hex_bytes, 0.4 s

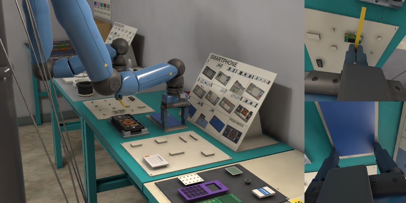R 88 567 1479, 0 100 -2, 90 1 43, 79. L -147 509 1655, -6 99 12, -91 -1 -41, 6. Base. Camera 585, 0 31 95, 100 0 0

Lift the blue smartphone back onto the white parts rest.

7FF8007EB80080080000082A80480B800800800FFE800800800
